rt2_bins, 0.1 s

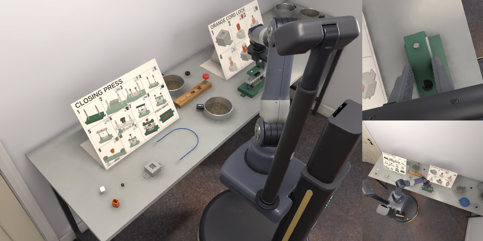R 372 -385 133, 0 -40 -91, -100 -1 0, 29. Base. Camera -281 839 1060, 50 -50 -71, -71 -71 0

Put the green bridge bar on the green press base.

0 128 128 128 128 128 128 255 128 128 128
